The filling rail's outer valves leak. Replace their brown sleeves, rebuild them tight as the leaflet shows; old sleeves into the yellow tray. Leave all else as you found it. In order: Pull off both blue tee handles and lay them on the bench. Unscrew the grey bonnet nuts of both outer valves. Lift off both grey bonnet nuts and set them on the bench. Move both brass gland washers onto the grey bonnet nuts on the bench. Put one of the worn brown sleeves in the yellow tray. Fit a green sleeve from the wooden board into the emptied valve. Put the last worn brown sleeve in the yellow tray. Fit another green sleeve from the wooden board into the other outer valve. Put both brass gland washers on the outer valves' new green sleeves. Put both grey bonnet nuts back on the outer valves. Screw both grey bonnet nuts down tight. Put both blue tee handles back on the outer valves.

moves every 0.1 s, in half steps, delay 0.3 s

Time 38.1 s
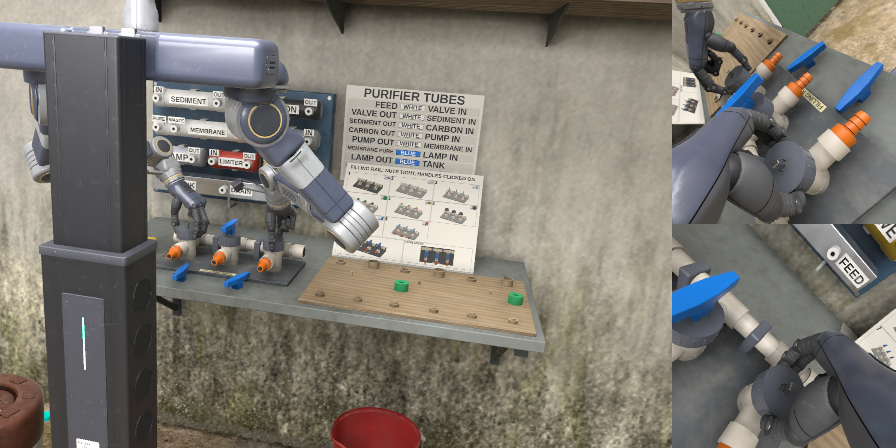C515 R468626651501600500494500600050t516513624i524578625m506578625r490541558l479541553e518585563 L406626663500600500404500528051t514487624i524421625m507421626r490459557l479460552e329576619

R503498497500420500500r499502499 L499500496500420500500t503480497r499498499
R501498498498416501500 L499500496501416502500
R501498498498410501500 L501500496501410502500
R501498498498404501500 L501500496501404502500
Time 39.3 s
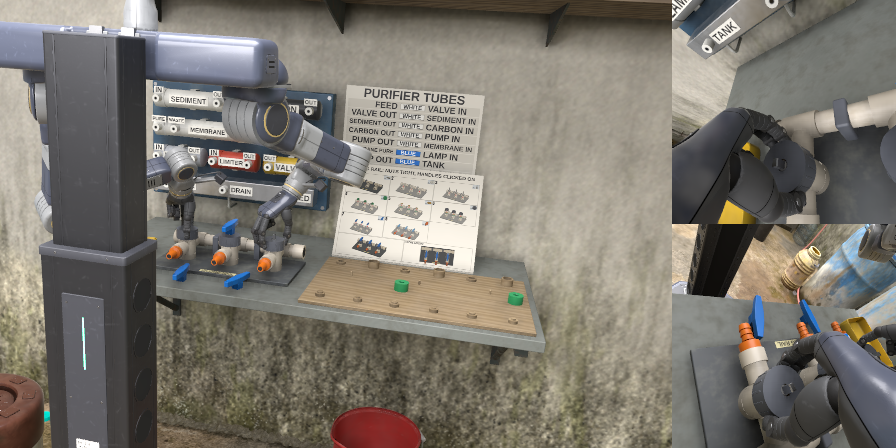C515 R468626651500600500423500436050t514513624i524578625m507579626r490543556l478542551e510560601 L406626663501600500533500406051t515487624i524421625m507421626r490457556l478459551e349599601

L501498498498498501500t504480497
hold
hold
R499498498502504499500t501512499i499493500m500493499 L501498498500504500500t502488499i499506500m499506499
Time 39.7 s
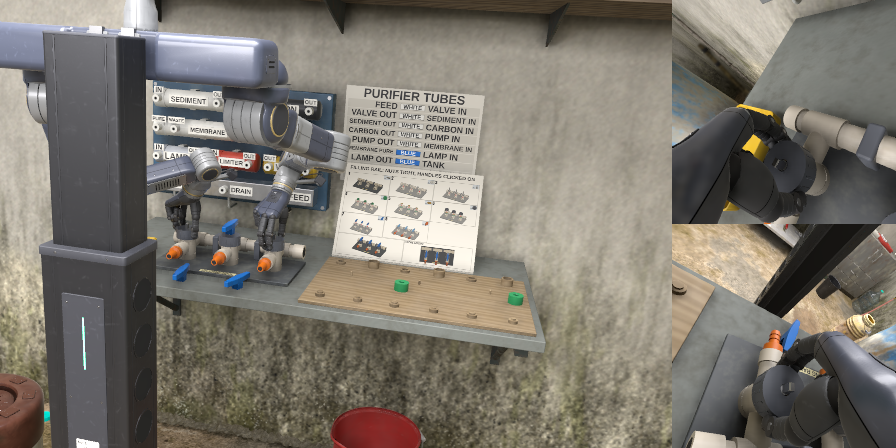C515 R468626651500600500458500409050t514513624i524578625m507579626r490543556l478542551e501556609 L406626663500600501570500429051t515487624i524421626m507421626r490457556l478459551e359596607

R499498498502508499500t500502500i500499500m500499500 L501498498500508500500t500498500i500501500m500501500
R500498500500510500500t500499500i500501500m500501500 L501498498500510500500t499501500i500499500m500499500
R500498500500520500500t500498500i500503500m500502500 L499500498500520500500t499502500i500498500m501498500
R501500498502554499500t500496500i500503500m500503500 L499500498500556500500t499504500i500497500m501497500e455510476
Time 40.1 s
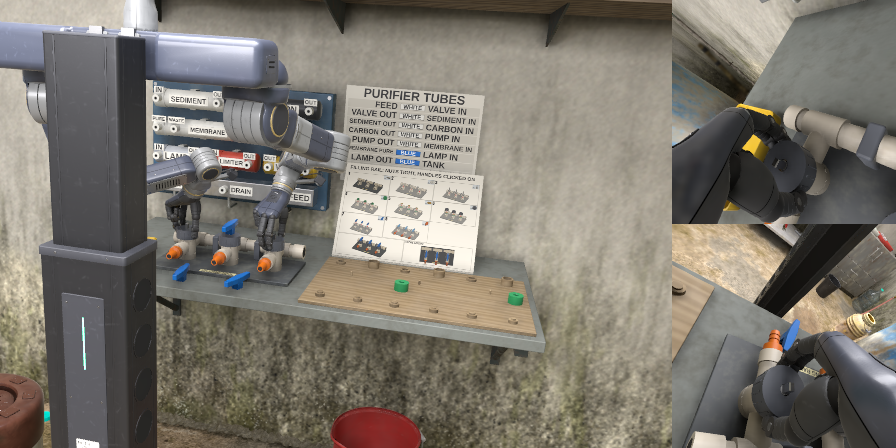C515 R468626651500600500456500410051t514513624i524579625m507579626r490543556l478542551e501556609 L406626663500600500570500428051t516487624i524421626m506421626r490457556l478459551e359596607

R501500498502590499500t500494500i500506500m500506500r500499501l500499501e566524442 L499500498500590500500t500506500i500494500m500494500r500501501l500501501
R501498496501606502500t501496500i499505500r500499502 L499498496500604500500t500504500i500495500r500501502l500501504
R499498496501610502500m499503499r500498506l501498505e569534410 L499498496500608500500r500502506l500501503e428502449
R499498496500610500500i500501500r500499504l501499504 L499498498502610499500r500501504l501501506
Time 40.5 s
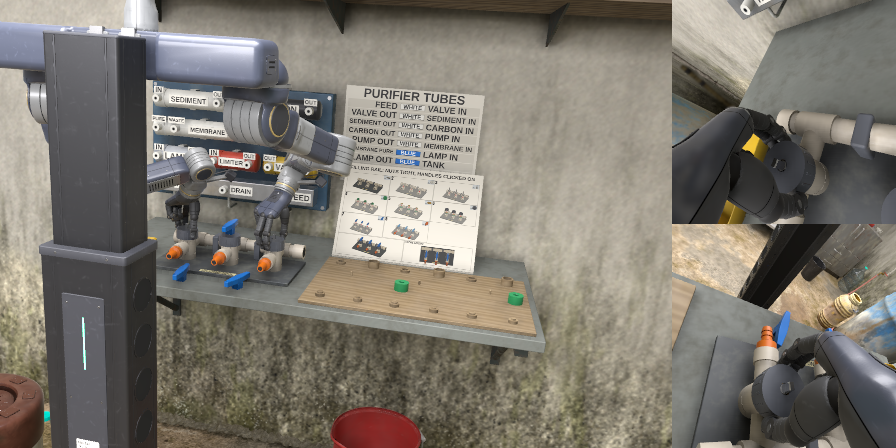C515 R468626651501600500437501422056t514511624i524582625m507582626r490543556l478542551e506558605 L406626663500600500551500414056t515489624i524418626m507418626r490457556l478459551e353598604

R499498498500608500500r501497504l501498504e551528405 L498498501501608498500r501503504e421466503
R499498498502600501500r500499505l500499504 L498500499499600498500r501502504l501501504
R499500498502594501500l500500504e529510431 L496500499500594500500t500499500r500501503
R497500497501588502500e511524440 L498500501499588498500
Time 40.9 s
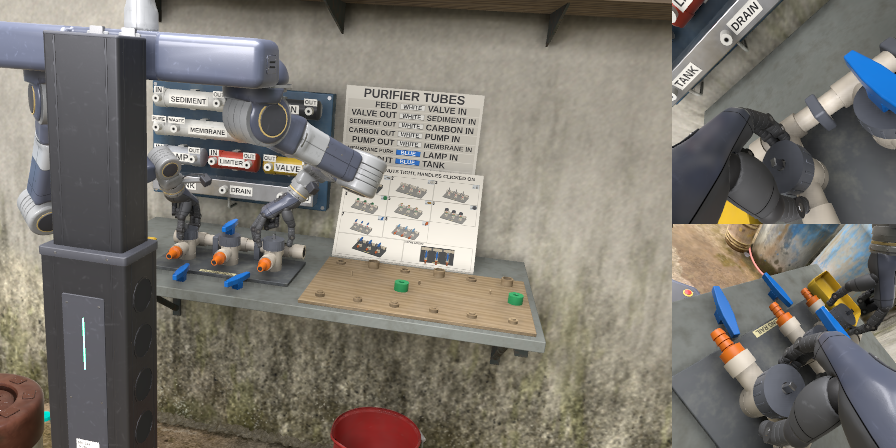C515 R468626651501600499400501494065t515507624i524587625m506587625r490541560l478540555e521565586 L407626663499600500471500404065t515493624i524413626m506413626r490459561l478460555e338598594

R499498496500584500500t500501500e493540450 L498498501499582498500r500499501l500500501
R499498496500582500500r500500501 L498496501499582498500r500499501
R499500498500582500500 L498498501498584501500r500499501
R499500498500586500500 L500498500500586500500r500500501
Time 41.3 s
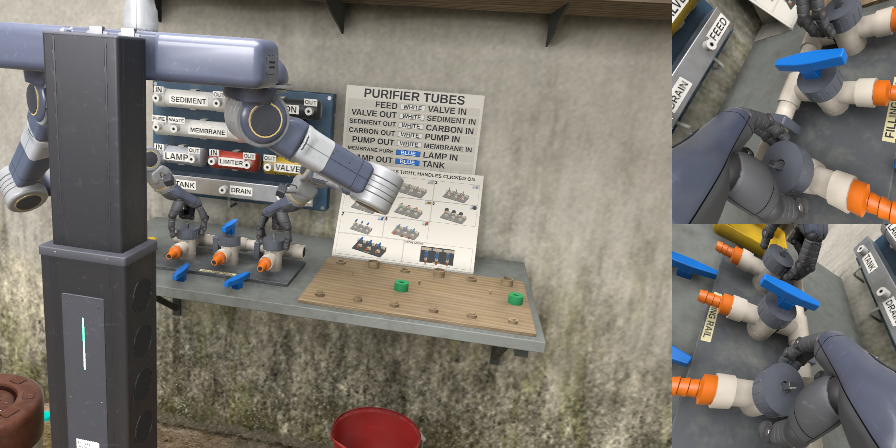C515 R468626651501600500422501563065t515507624i524587625m506587625r490540565l478539559e528569569 L406626663499600500414500448065t515493624i524413626m506413626r490461564l479461559e324586602

R500500500502592499500 L500498500499590498500
R500500500499600498500 L500498500500600500500
R501500498499608498500e419554543 L502498499500606500500
R501502498499610498500 L502498499500608500500
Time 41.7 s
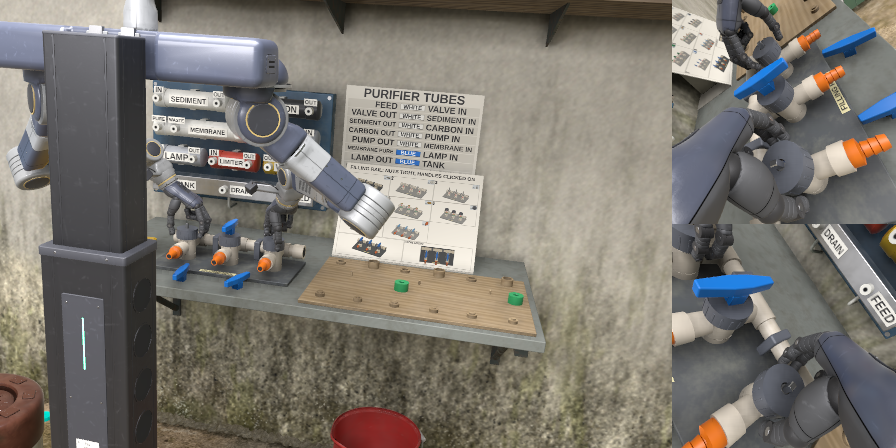C515 R468626651500600500475500597064t515507624i524587625m506587625r490540566l478539559e522581562 L406626663499600500401499511065t515493624i524413626m506413626r490460565l478461560e326577615

R501502498498610499500e425516577 L499498498500610500500
R501502496498610499500 L499498498501610502500
R498500494499588498500 L501498498501586502500
R496500493498544499500 L499498498500542500500
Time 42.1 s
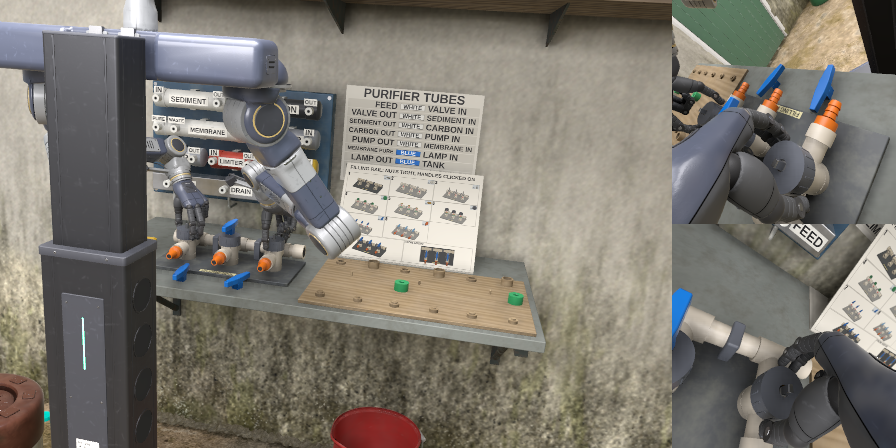C515 R468625651499600501552500585064t515507624i524587625m506587625r490540566l478539559e504593569 L406626663500600500438500579064t515493624i524413626m506413626r490460566l478461560e342568631

R498500494498512499500 L498498499502512499500
L499500496
Le504492505
L499500498
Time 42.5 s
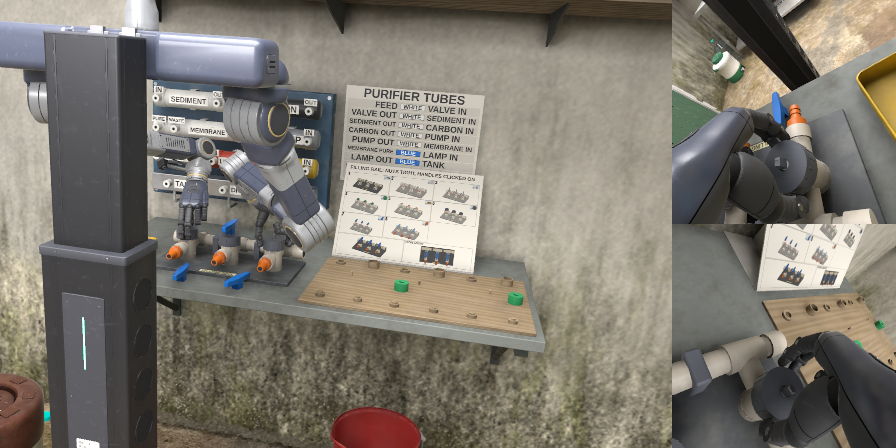C515 R468626651499600501592500540064t515507624i524587625m506587625r490540566l478539559e493593582 L407626663501600499494501600064t515493624i524413626m506413626r490460566l478461560e357561637

hold
hold
Rt500505500i500495500m500495500 Lt500495500i500504500m500505500
hold
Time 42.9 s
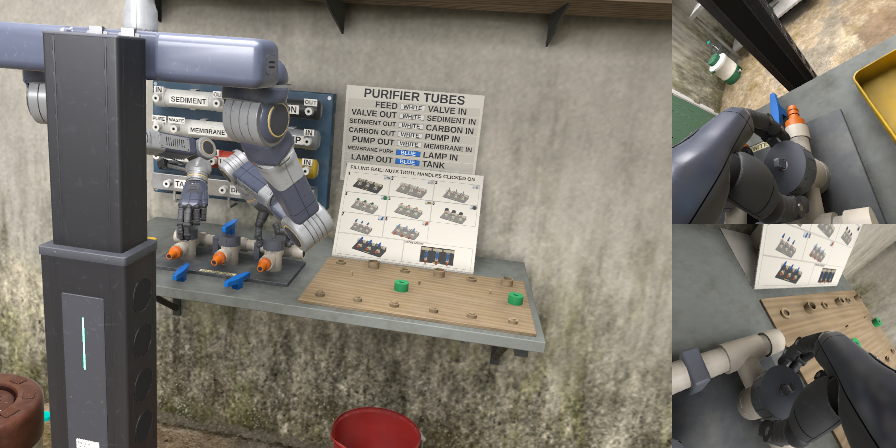C515 R468626651500600500592500539064t515507624i524587625m506587625r490540566l478539559e492594582 L407626663501600500495500600064t515493624i524413626m506413626r490460566l478461560e357560637

Rt500505500i500495500m500495500 Lm500505500
Rt500499500i500495500m500495500 Lt500496500i500504500m500506500
Rt500499500i500495500m500495500 Lt500496500i500504500m500506500
Ri500495500m500495500 Lt500501500i500504500m500501499
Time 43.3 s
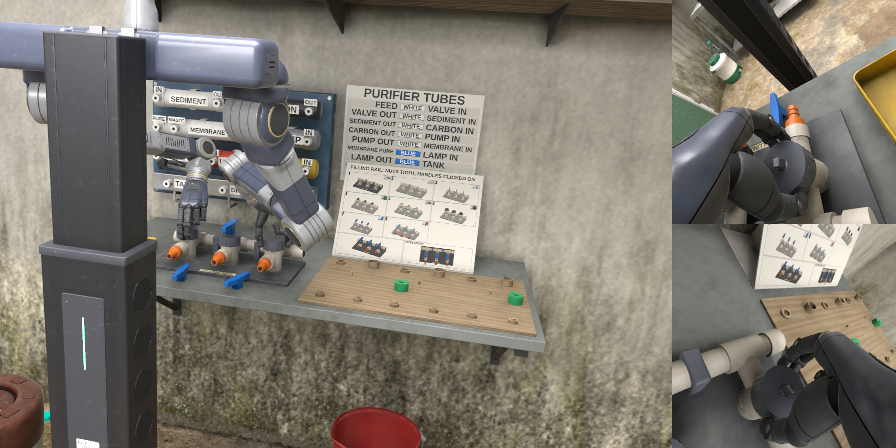C515 R468626651500600500592500539057t515510624i524582625m506583625r490540566l478539559e492593582 L407626663501600500495500600057t515489624i524417626m506417626r490460566l478461560e357560637

Rt500501500i499499500m501500500 Lt499500500i500500499m500502499
Rt500508500i499497500m500498500r500500499l501500499 Lt500493499i499503499m500505498r500500499l500500499
Rt501516499i499494499m500495499r500500497l501500497 Lt501484498i499506499m500508498r500500497l501500497
Rt501520498i499490499m500491498 Lt501480497i499509499m500511498
R499498498500478500500r500500497e518498490 L499498498500478500500r500500497
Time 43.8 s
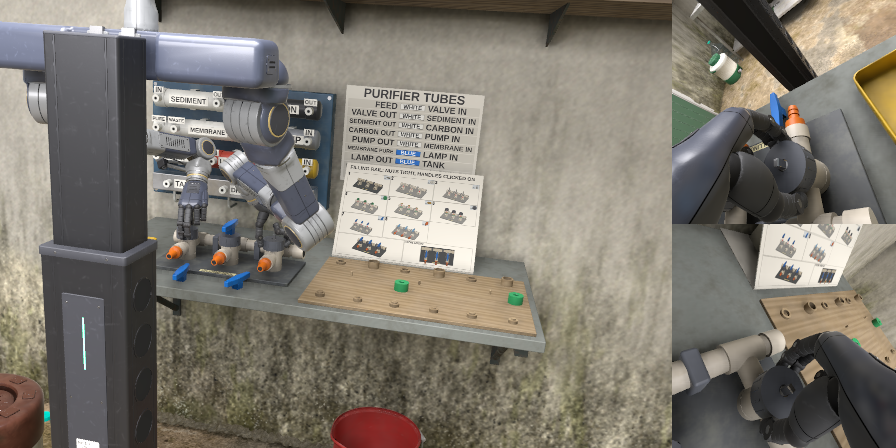C515 R468626651500600500592500539054t515509624i524579626m506579625r490540566l478539559e492593582 L407626663500600500495500600054t515489624i524419625m506420626r490460566l478461560e357560637

R502498499500434500500t501519497i499488498m500489497r500500497l501500498 L499498496500434500500t501481497i499510499m500512498r500500497l501500497
R502498499500400500500l501501498e565500430 L499498496500400500500
R499498498500390500500t501520497m500491498r500500497l500501498 L499498496500390500500r500500497
R499498496500388500500i499490498r500501497l500500498e576476433 L499500498500388500500r500500497l500500498e409546440
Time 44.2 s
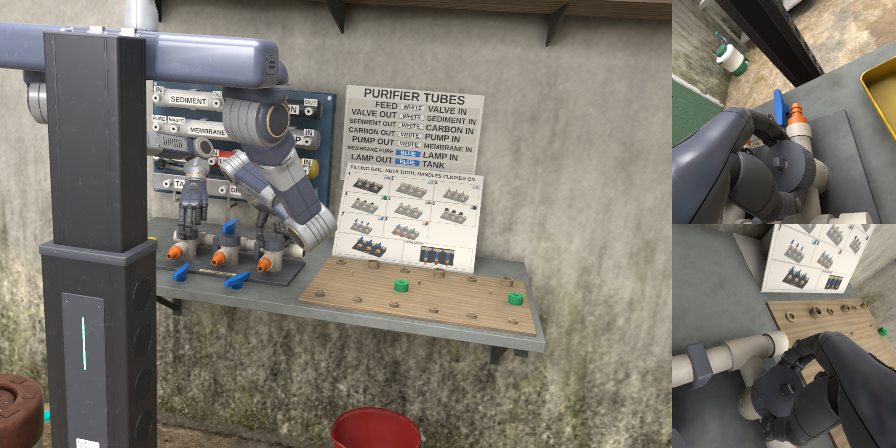C515 R468626651500600500585500552051t515512625i524578626m506578625r490540563l479539556e494593581 L407626663500600500481500598051t515486624i524420625m506421625r490460562l479461557e356561637

R499498496500388500500 L499500498500388500500
R499500496500392500500r500501497l500501498e582436475 L497498497500392500500
R498500494501402502500 L497498497501402498500t503480497r499499499l500499498
R500500494499408502500 L499500496502410499500
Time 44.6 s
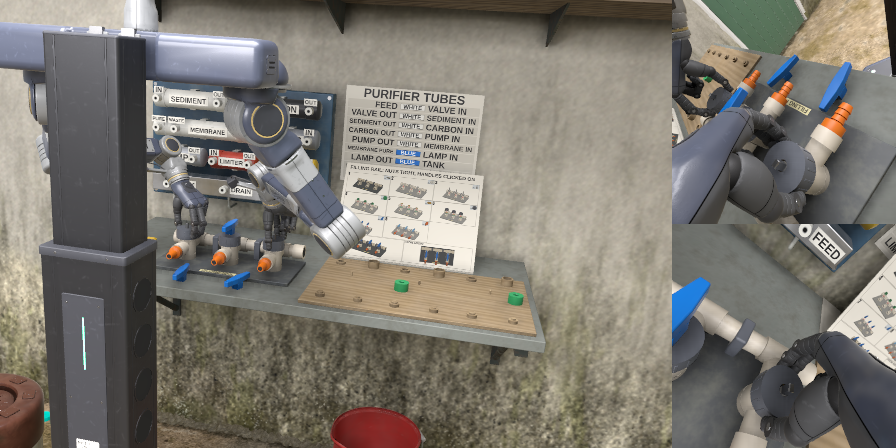C515 R468626651501600499518501598050t515512624i524578625m506578625r490540559l479540554e509591566 L406626663499600500414499551050t514486624i524421625m506421625r491460559l479461554e336571626

R501500496498412501500i499488499m500489498r500501499l500501499 L499500496500414500500
R501498496500416500500 L499498496500416500500t504481497r500499499l500499499e491532450
R501498496501416502500 L499498496501416502500
R501500498498410501500t501517498i499487498m500488497r500501499l500500499 L501500496501410502500
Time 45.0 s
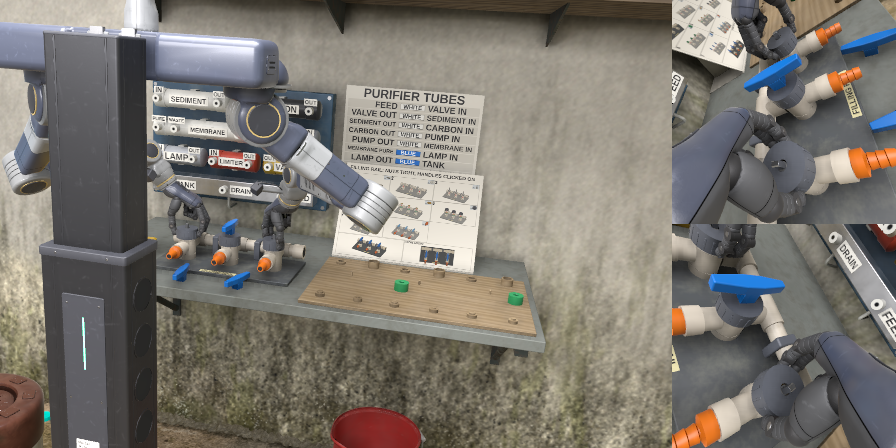C515 R468626651501600500447501585050t515513624i524579625m506579625r490541557l478541552e525576564 L406626663500600500402500479050t514486624i524421625m506421626r490460558l479460552e324580610

R501498496498404501500 L500500494502404501500r500498499l500499500
R501498496498396501500 L501498496501398502500
R501498498498390499500e451468602 L501498496501392502500e580540497
R501498498499388498500 L501498496501390502500
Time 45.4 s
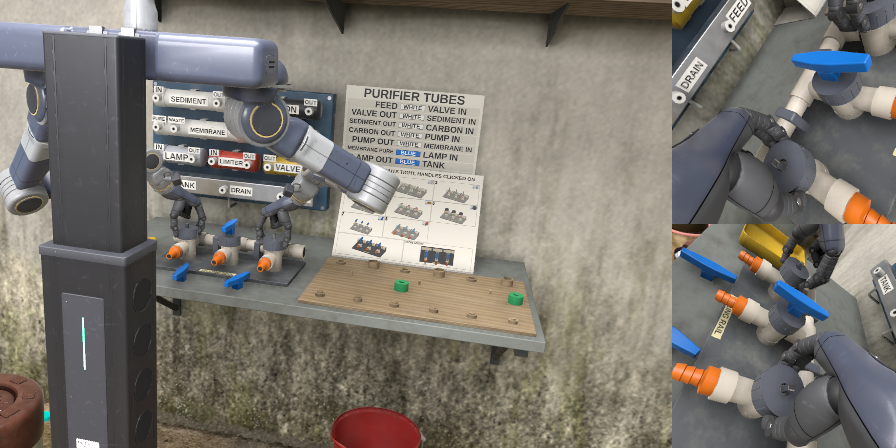C515 R468626651501600500406501533050t515513624i524579625m506578625r490542556l478542551e526569574 L406626663500600500437500422050t515486624i524421625m506421626r490459557l478459551e326589600

R501498498500388500500e426460600 L501498496501388502500e583502548
R501498498498388499500 L501498496501388502500
R501498498498392499500t502519498i499489499m500490498r499501500 L501498498501394502500
R502498499499432498500 L503498497501430502500e557484543
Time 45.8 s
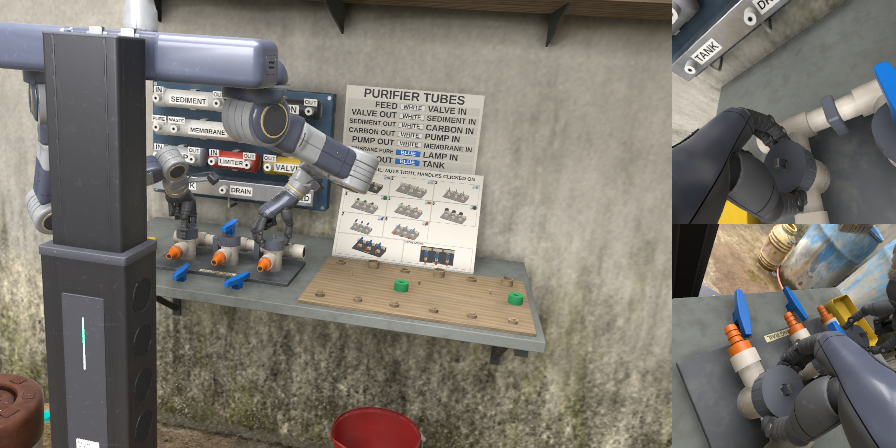C515 R467626651500600501412501452050t514513624i524578625m506578625r490542556l478542551e516563594 L406626663501600499515499401050t516486624i524421625m506421626r490457556l478458551e342599597

R502498499499476498500
hold
L501498498499500502500
Lt501480497m500510497
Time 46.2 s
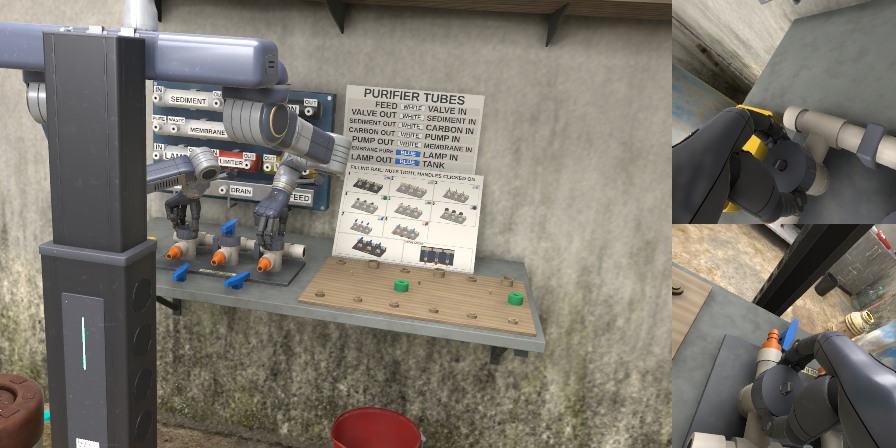C515 R467626651500600500457500410050t515513625i524579626m506578625r490543556l478542551e502557608 L406626663501600501570500429050t516486624i524421625m506421626r490457556l478458551e358596608

Rt501515498i499490499m500491498 Lt501484498i499507499m500508498
R501498498500504500500t500506500i500496500m500497500 L501498498500504500500t500494500i500503500m500503500
R501498498500508500500t500499500i500501500m500501500 L501498498500508500500t500501500i500499500m500499500
R501498498502512499500t500498500i500502500m500502500e508496498 L501498498500512500500t500502500i500498500m500498500
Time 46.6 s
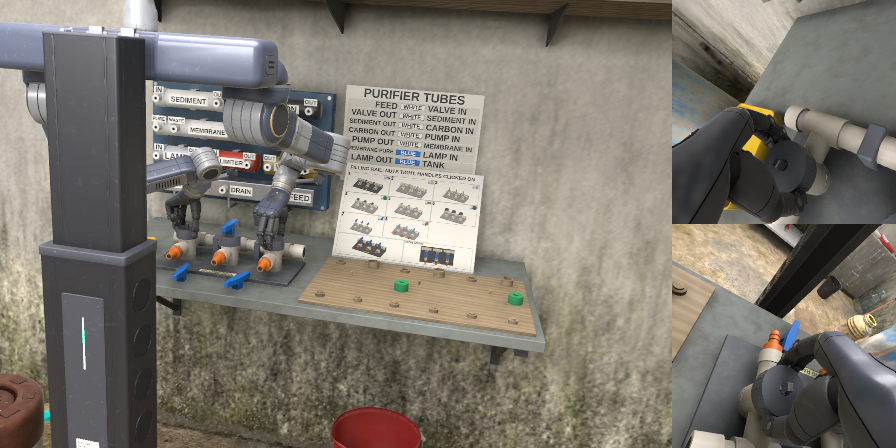C515 R468626651500600500458500409050t515513625i524579626m506578625r490543556l478542551e501557609 L406626663500600500571500429050t516486624i524421625m506421626r490457556l478458551e358596608

R501500498502520499500t501497500i500503500m500503500 L501498498500518500500t500503500i500497500m500497500
R501500498500552500500t501496500i500504500m500504500 L499500498500550500500t500504500i500496500m500497500
R499500498501588502500t501496500i500506500m500506500r500500503l500499501e559526447 L499500498500588500500t500505500i500495500m500494500r500502503l500500502e432514454
R499498498502604501500r500498506l501498505 L499498496500604500500i500497500m500495499r500502506l501502505
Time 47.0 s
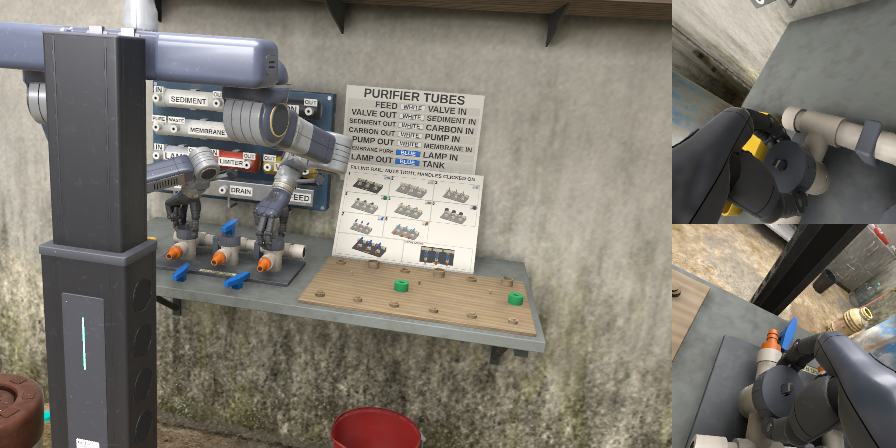C515 R468625651501600500452500412055t514511625i524581626m506581626r490543556l478542551e502557608 L406626663500600500565500424055t516488624i524419625m506419626r490457556l478458551e357596608

R499496496500608500500i500502500m500502500r500499504l501498504e570534412 L499498496500608500500t499502500m500497499r500502506l500501503e423502452
R499498496500610500500r500498505l501499506 L499498498502610499500t499500500r500500502l501502505
R498498499501610502500r500499504e550530403 L498500499501608498500m500501500r500500502l500501504e418466499
R498498499502602501500r500498503l500500504 L498500499499602498500r500500502
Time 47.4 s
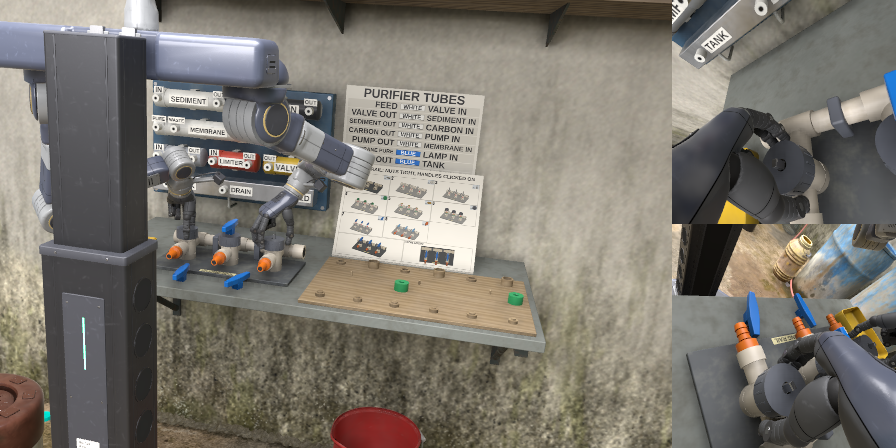C515 R468626651501600500408501461065t515507625i524587626m506587626r490542560l478540553e514562597 L407626663500600499505499400065t516493624i524414625m506413625r490459560l478459554e345598599

R499498498502594501500r500500502 L496500499500594500500r500501503
R498498499501588502500r500500502 L498498501499588498500r500500502
R497498497501582502500 L498498501498582499500r500500502l501500501
R499500496500580500500 L498498501499578498500
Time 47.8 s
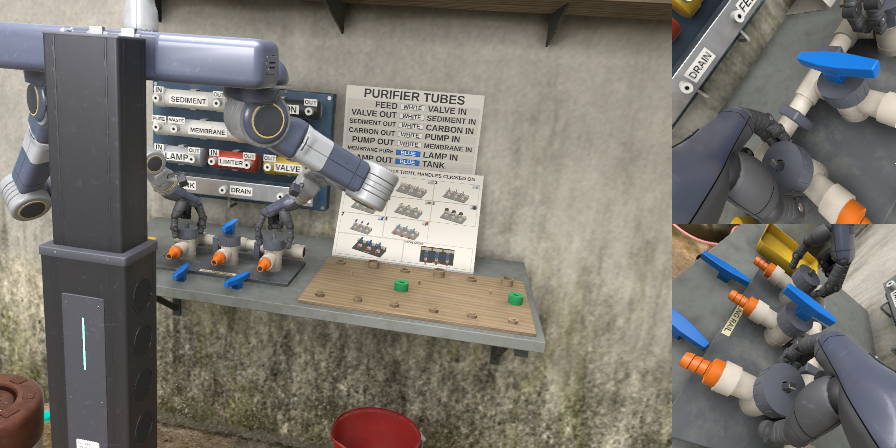C515 R468626651501600500408501539065t515507625i524586626m506586626r490540564l478539559e526568576 L407626663499600500431500428064t515493624i524414625m506414625r490460563l478461559e328592598

R499500498500580500500 L500498500499580498500
R499498498502584499500 L500498500500584500500
R500498500502590499500 L500498500500590500500
R502498499500600500500e430568517 L499498498500598500500
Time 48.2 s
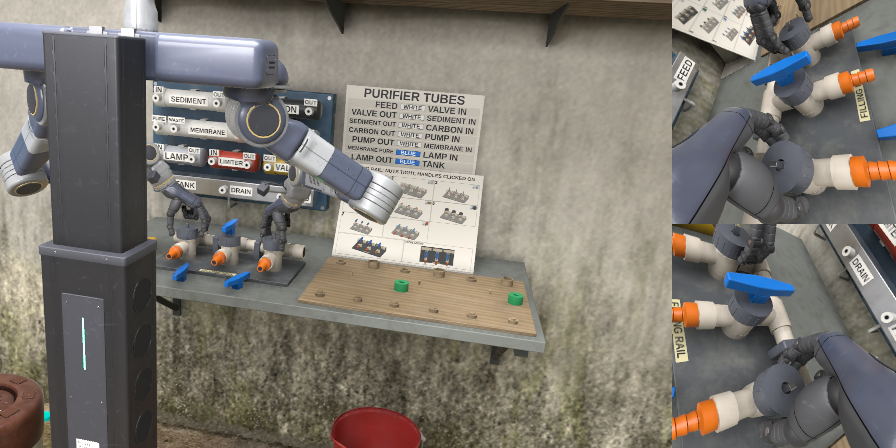C515 R468626650500600499449501586065t515507625i524586626m506586626r490540566l478540559e528572566 L406626663500600500402500482064t515493624i524414625m506414625r490460566l479461560e322581608

R502500499498608499500 L499498498500606500500
R502502499499610498500e418542560 L500498500500608500500e591448573
R501502496499610498500 L502498499500608500500
R501502496498610499500e422508580 L501498498500610500500
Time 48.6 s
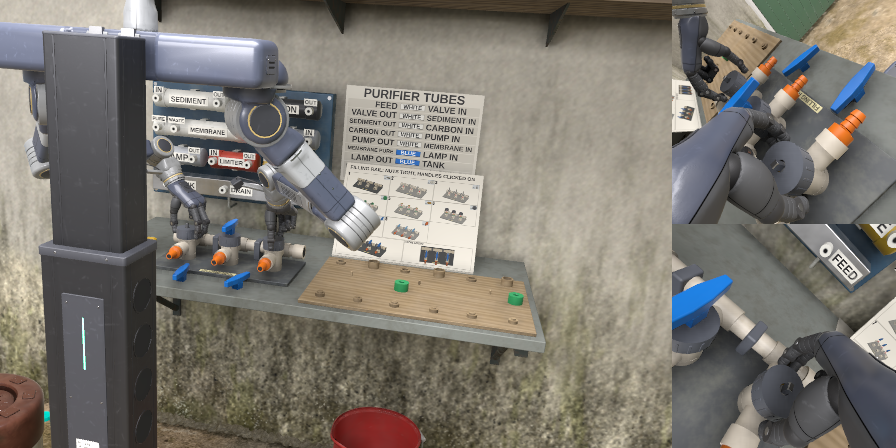C515 R468625651499600500519500598065t515507625i524586626m506586626r490540566l478540559e516586564 L406626663500600500415500552064t515493624i524414625m506414625r490460566l479461560e331573622

R498502494498596499500 L501498498501596502500
R498500494499554496500 L499498498501552502500
hold
hold
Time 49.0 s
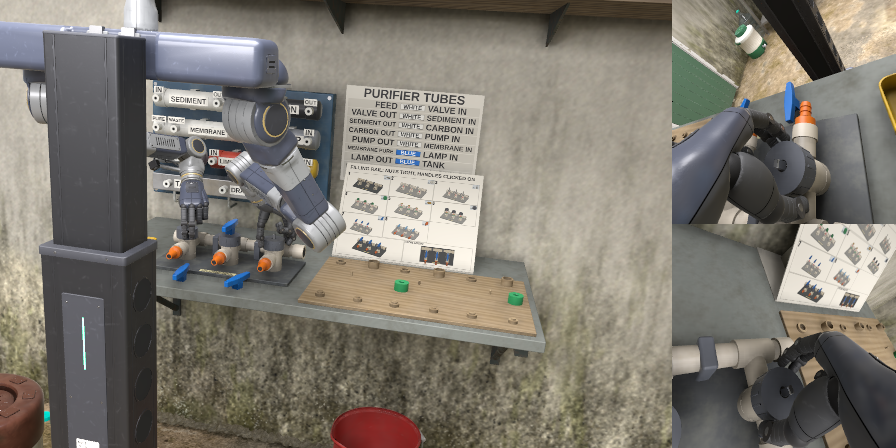C515 R468625651499600501585500552065t515507625i524586626m506586626r490540566l478540559e499592578 L407626663501600500481500598064t515493624i524414625m506414625r490460566l479461560e351562636

R499498496498500501500 L499498498502500499500
hold
L499500498500500500500
Rt500504500i500497500m500495500 Lt500495500i500505500m500505500
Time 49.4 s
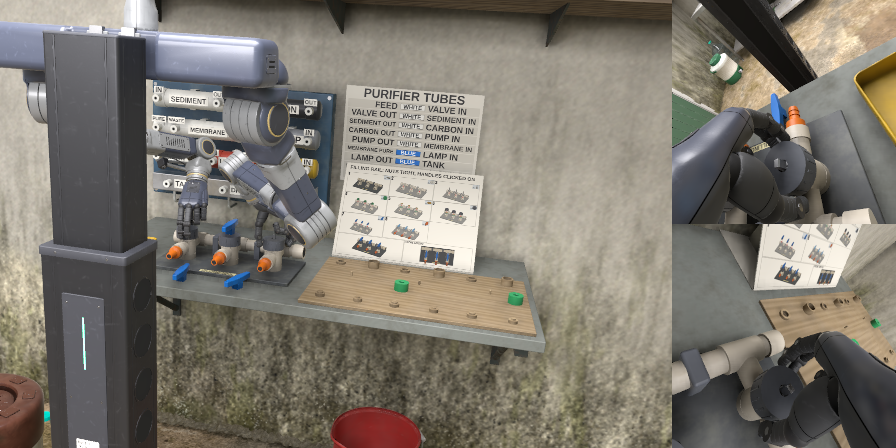C515 R468625651501600500592499539065t515507625i524586626m506586626r490540566l478540559e494592583 L406625663500600500495500600064t515493624i524414625m506414625r490460566l479461560e357560637

hold
Rt500504500i500497500m500495500 Lt500495500i500505500m500505500
Rt500504500i500496500m500494500 Lt500495500i500505500m500505500
Li500505500m500505500
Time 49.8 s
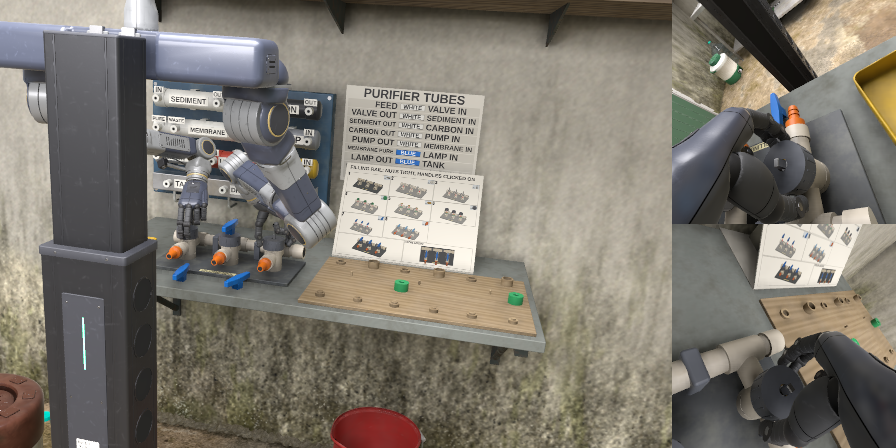C515 R468626651500600500592500539061t515508625i524585626m506584626r490540566l478540559e494592583 L406626663500600500495500600060t515491624i524416625m506416625r490460566l479461560e357560637

Rt500499500i500496500m500494500 Lt500499500i500501500m501500500
Ri500495500m500500499 Lt500493500i499503500m500503500r500500499l500500499
Ri500494499 Lt501485498i499507499m500506498r500500497l500500497
Rt500501499i500499499m500498499 Lt501480497i499509499m500509498
Rt500509499i499496499m500494499r500500499l501500499 Lr500500497
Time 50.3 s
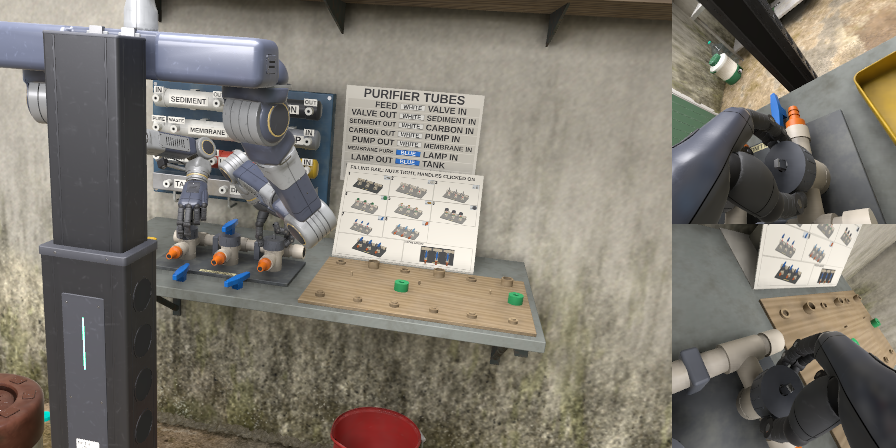C515 R468625651500600500592500539054t515510625i524580626m506578626r490540566l478540559e494592583 L407626663500600500495500600054t515488624i524420625m506420625r490460566l479461560e357560637

Rt500516498i499493499m500491498r500500497l501500497 Lt501481497i499511499m500510498r500500497l501499498
Rt501520498i499490499m500490498 Ll501499498
R499498498500486500500t501518498r500500497 L499498498500486500500r500500497l501499498
R500498500500442500500t501519498i499489499m500489498r500500497l501501498e542502465 L499498498500444500500r500500497l500500498e455514489
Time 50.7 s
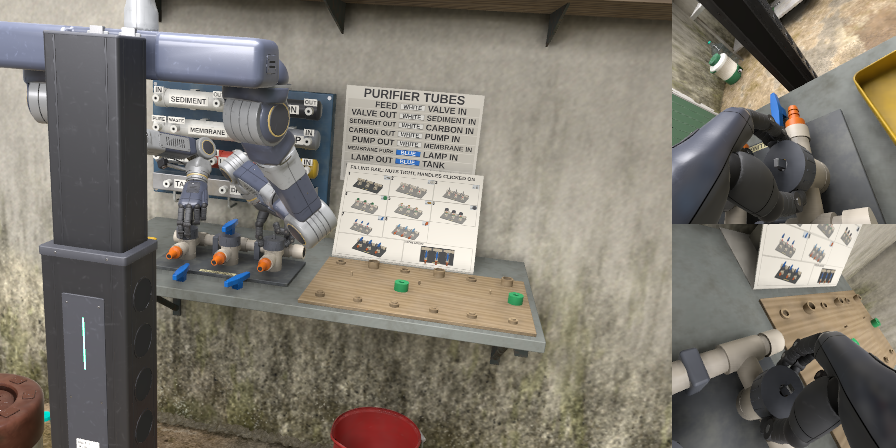C515 R468626651500600500592500539052t515511624i524579625m506577625r490540565l479540559e494592583 L407626663500600500495500600051t515486624i524420625m506421625r490460562l479461557e357560637

R500498500500404500500l501501498 L499500496502404499500
R499498498500392500500r500500497l500500498e576490425 L499500496502390499500t502481497r499499498l500500498e403542454
R497500497500390500500t501520497r500501497l500500498 L499500498500390500500
R497500497500388500500e582454446 L499500498500388500500
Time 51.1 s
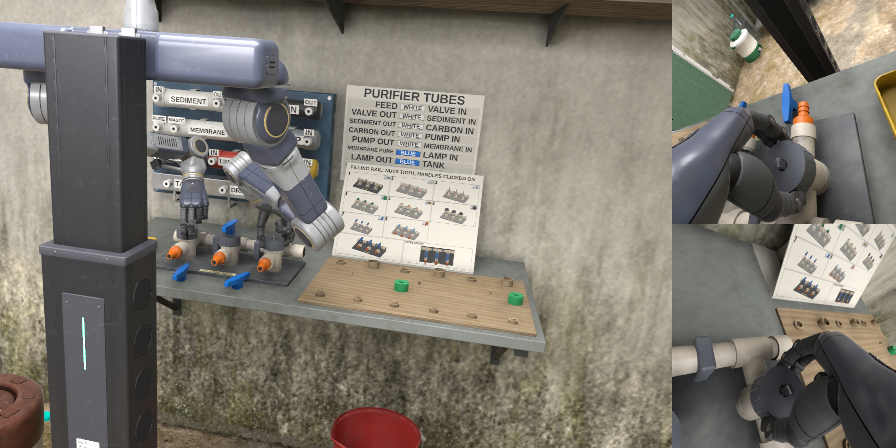C515 R468626651500600500576500565050t515512624i524577625m506576625r490540562l479540556e498592579 L407626663500600500466500594050t515486624i524421625m506421625r491460559l479460554e353562636

R496500495501390502500r500501497l500501498 L497500497499390498500t503480497r500499499l500499498
R498500494499402502500 L497500497499402498500e441538430
R498500494498410501500 L499500496500412500500
R498500494498416501500t500518498i499488498m500488497r500501499l500501499 L499500496502416499500r500499499
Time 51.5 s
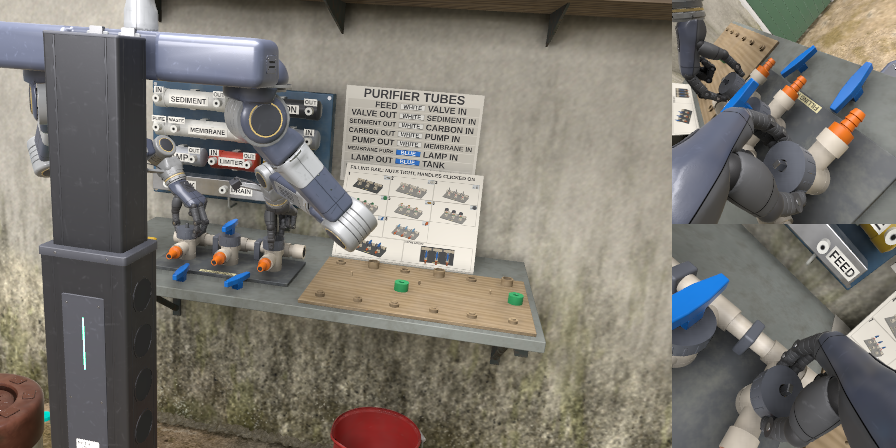C515 R468625651501600500501500600050t516512624i524578626m506577625r490541559l479540553e515587565 L406626663499600500407499536050t514486624i524421625m506421625r490459558l479460553e332572623

R501500496498420501500 L499500496502418499500
R501500496498420501500 L499500496500420500500
R501500496498416501500 L499500496499416502500
R501500496498410501500 L501500496499412502500
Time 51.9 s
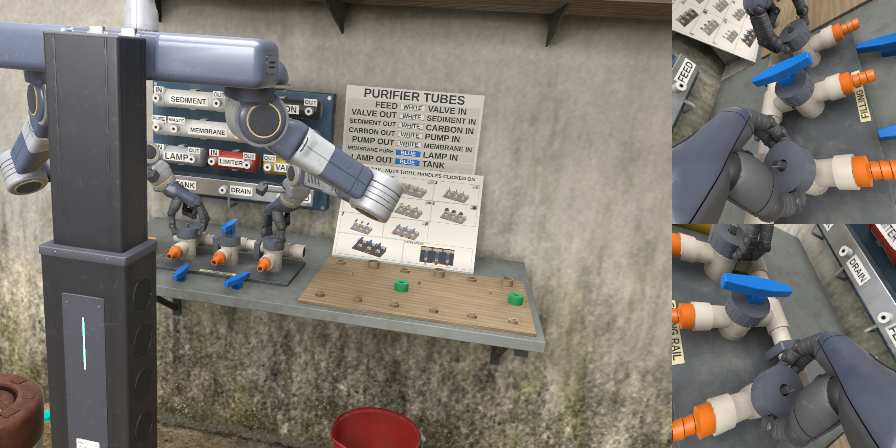C515 R468625651501600501438500579050t515513624i524579626m506578626r490542557l478542552e528571566 L406625663501600500405501468050t515486624i524421626m506421625r490458556l478459551e322580609

R501500496498402499500 L501500496501404502500
R503500495498394499500e453476595 L501500496501396502500e576550483
R503500495498388499500 L501500496501390502500
R501500498498388499500 L501500496501388502500e586514535
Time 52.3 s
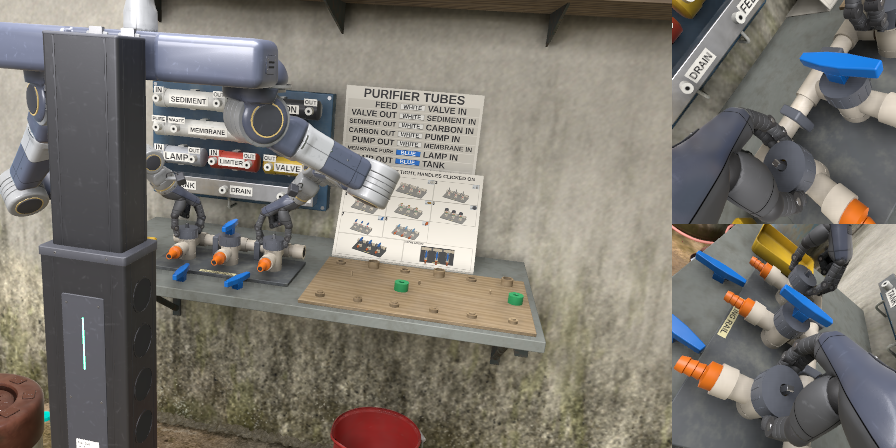C515 R468625651500600501403500524050t515513624i524578625m506577626r490542556l478542551e527567576 L406625663501600500445500417050t515486624i524421626m506421625r490458556l478459551e326590599

R501498498498388499500t503518498r500501499 L499500496499388502500
R501498498498388499500e411462587 L499500498499388502500e588484563
R502496499497410497500 L501496496501408502500
R502492499499454496500 L501492496501454502500
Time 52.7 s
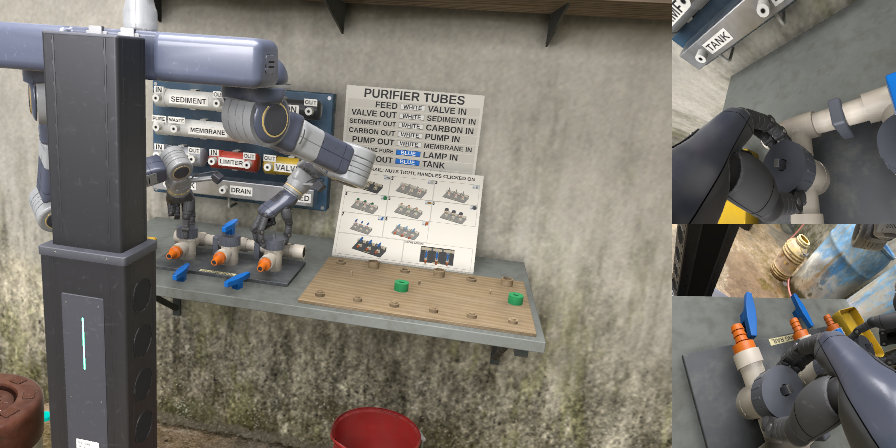C515 R467625651500600501418500443050t514513624i524578625m506577625r490542556l478542551e515561596 L406625663501600500525500403050t515486624i524421626m506421625r490458556l478459551e344598599

R501488498 L501490496
hold
hold
R498498499
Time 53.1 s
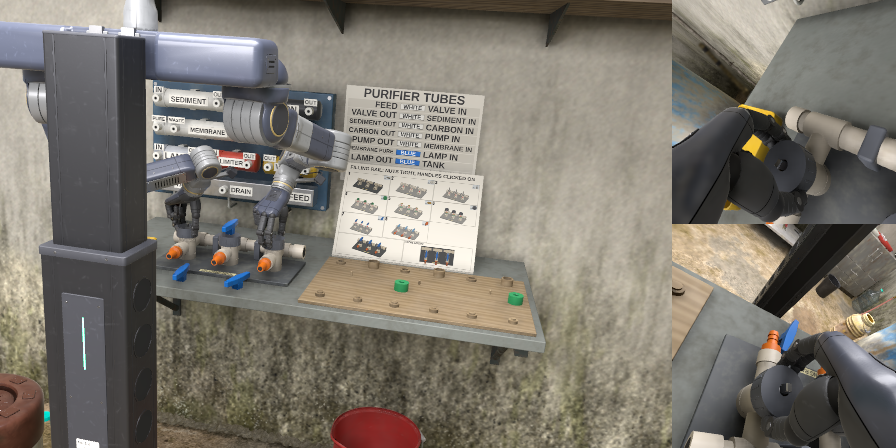C515 R467625651500600500458500409050t515512624i524578625m506577625r490543556l478542551e502555609 L406624663501600501571500429050t516486624i524421626m506421625r490458556l478459551e358595609

Rt500520497
R498490499500508500500 L499490498500514500500
R499476496500528500500 L499470498500540500500
R501466496500544500500 L499454498500560500500e455496497
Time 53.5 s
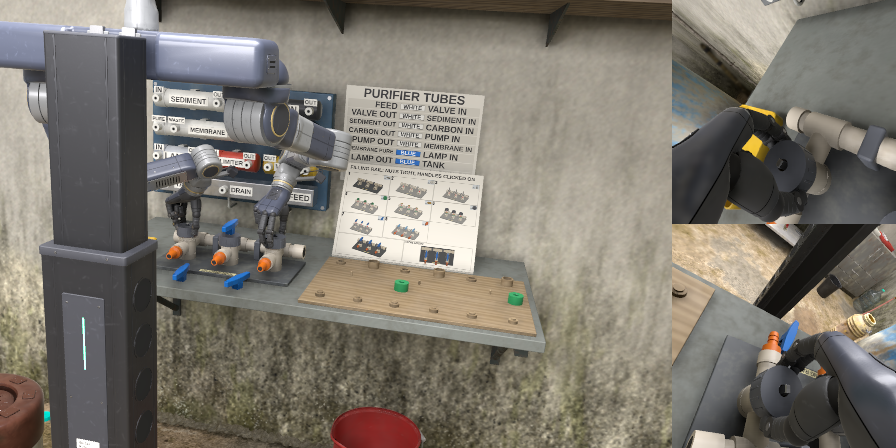C515 R468624651500600500457500410050t516512625i524577625m506576625r490543556l478542551e502555609 L406624663500600500571500429050t516486624i524421626m506421625r490458556l478459551e358595609

R501460496501550502500 L499450496500570500500e446494495
R499458490500552500500e550496464 L495456491500576500500e443496486
R499460482500554500500e555498454 L491466484500576500500e439500472
R500464466500556500500e561506438 L486476475500576500500e440502462
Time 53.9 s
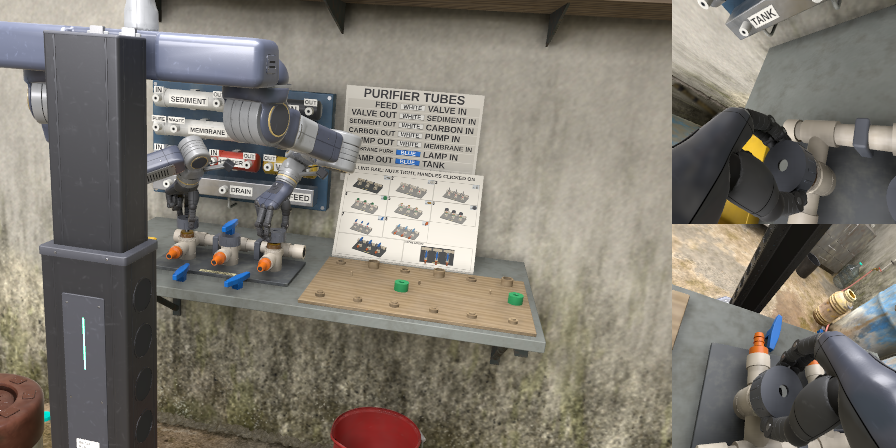C515 R468619651500600500437500422050t516512625i524577625m506576625r490543556l478542551e507555606 L406617663500600500543500410050t516486624i524421626m506421625r490458556l478459551e352595608

R503470449501556502500e564514420 L484482467500576500500e440502453
R505480434501554502500e562518406 L481488464500576500500e442498453
R506492423500552500500e552522397 L480492460500576500500e443492457
R504502417498548501500e541524392 L477496459500576500500e443484463
